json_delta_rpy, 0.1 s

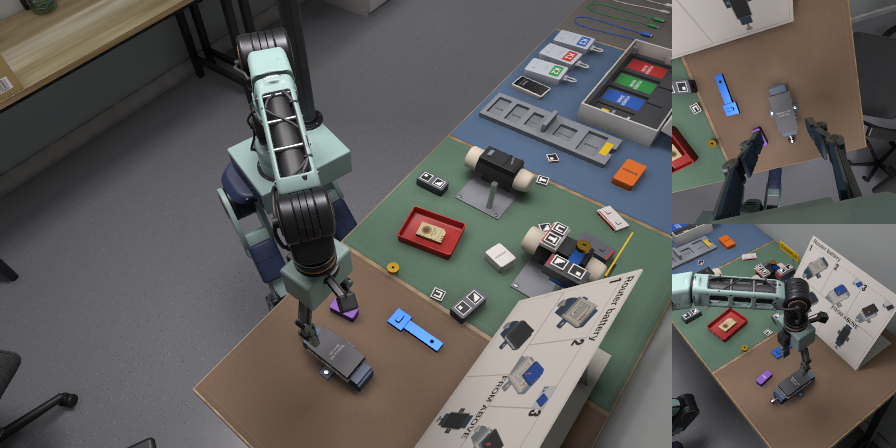R 562 -180 173, 1 0 -100, 28 -96 0, 74. Base. Camera 955 -334 954, -56 28 -78, 54 84 -9

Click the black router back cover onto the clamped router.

{"done": true}
